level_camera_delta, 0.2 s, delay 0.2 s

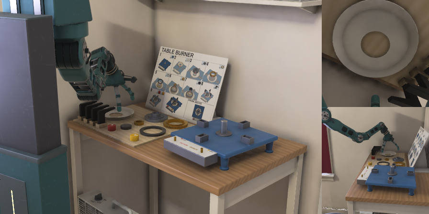R -205 585 1940, 1 100 1, -71 1 -71, 148, tips 0 -102 141, 88 51 141, -88 51 141. Base. Camera 646, 0 29 96, 100 0 0

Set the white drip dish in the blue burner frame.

R501531500499499500500t500500501i500500500m500500500 B500500500
